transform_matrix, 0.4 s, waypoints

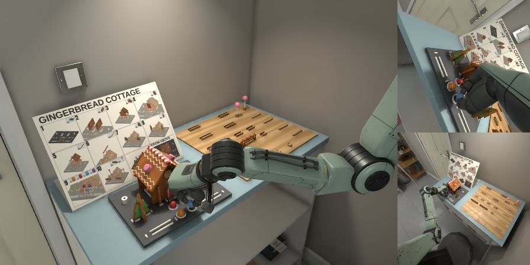R 339 487 46, 24 -22 -94, 75 66 4, 4, tips 20 40 148, 22 72 150, 8 54 75, -13 52 67. Camera -253 689 631, 80 -32 -50, -39 -92 -4
matrix: -0.611 0.754 0.241 0.339 0.722 0.655 -0.222 0.487 -0.326 0.038 -0.945 0.046; gripper: 0.004; thumb: 0.020 0.040 0.148; index: 0.022 0.072 0.150; middle: 0.008 0.054 0.075; ring: -0.013 0.052 0.067

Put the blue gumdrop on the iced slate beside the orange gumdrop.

matrix: -0.611 0.754 0.241 0.339 0.722 0.655 -0.223 0.486 -0.326 0.038 -0.945 0.040; gripper: 0.000; thumb: 0.020 0.049 0.146; index: 0.023 0.061 0.147; middle: 0.008 0.054 0.076
